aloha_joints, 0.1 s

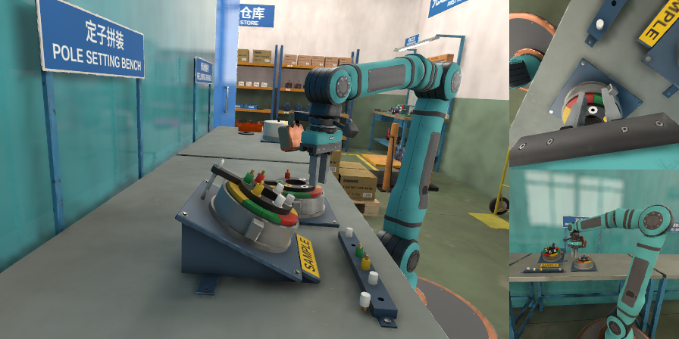R joints -61 -14 113 0 81 83, 280 387 111, 0 -1 -100, 38 93 -1, 28. Base. Camera 139 1194 321, 35 -91 -23, -93 -37 6
[-1.056, -0.250, 1.979, -0.003, 1.420, 1.446, 0.26, 0.000, 0.000, 0.000]

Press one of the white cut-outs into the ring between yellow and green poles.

[-1.198, -0.220, 1.990, -0.001, 1.371, 1.657, 0.26, 0.000, 0.000, 0.000]
